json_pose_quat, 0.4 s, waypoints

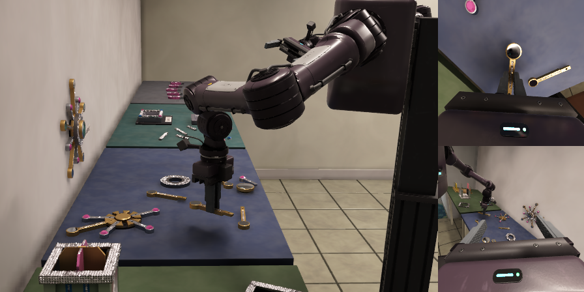R 330 -345 398, 41 91 -7, 85 -35 39, 110. L 371 259 70, 0 0 -100, -30 -95 0, 10. Base. Camera 36 1344 539, 28 -92 -27, -96 -29 3
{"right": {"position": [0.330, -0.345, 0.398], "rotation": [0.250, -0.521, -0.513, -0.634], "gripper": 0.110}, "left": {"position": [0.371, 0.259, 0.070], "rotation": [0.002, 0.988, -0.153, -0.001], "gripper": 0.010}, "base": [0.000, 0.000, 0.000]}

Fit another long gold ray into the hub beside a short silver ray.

{"right": {"rotation": [0.251, -0.521, -0.513, -0.635]}, "left": {"position": [0.451, 0.237, 0.071], "rotation": [0.002, 0.932, -0.362, -0.002], "gripper": 0.000}}
